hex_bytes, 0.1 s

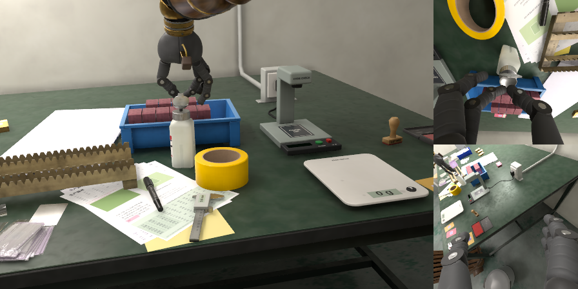R 791 60 1287, -75 65 10, 28 17 95, 126, tips 0 -75 145, 23 74 147, 0 74 147, -23 74 147. L -85 229 971, -5 95 30, -99 0 -14, 0, tips 0 10 145, 23 -39 147, 0 -6 145, -23 -40 147. Camera 397, -1 34 94, 100 3 0

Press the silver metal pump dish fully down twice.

8008008008008008000008008008008008008008008008008008008008127FC828800800800FFF800800800800800800800800800800800800
